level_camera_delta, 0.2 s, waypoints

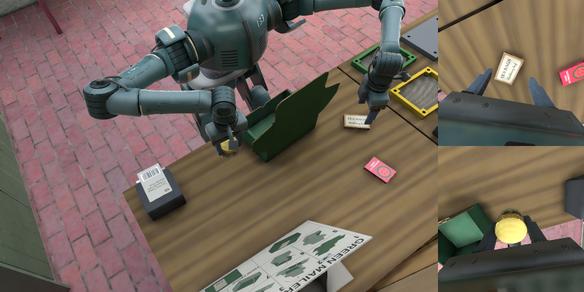R -47 815 517, 0 100 -1, -90 0 -44, 56. L 409 878 671, -1 100 0, 0 0 -100, 78. Base. Camera 957, -8 84 54, 100 9 0

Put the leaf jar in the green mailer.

R539499549501489500494 L500500500
